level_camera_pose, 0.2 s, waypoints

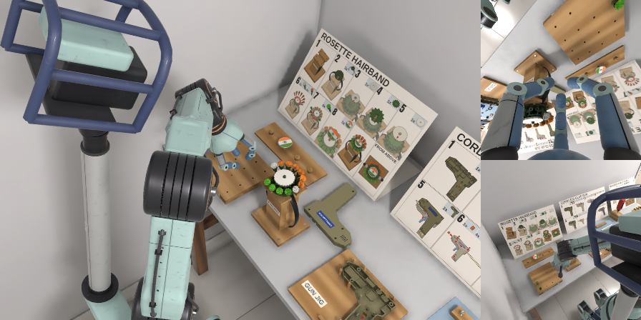R -5 975 832, 37 92 13, 48 -31 82, 25, tips 0 -20 146, 18 10 146, -18 10 146. Base. Camera 1959, 0 76 65, 100 0 0
R499744458537592513548469582025t500500500i500500500m500500500 B500500500

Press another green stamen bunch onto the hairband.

R493749469526596509554478581026t500500501m499500500
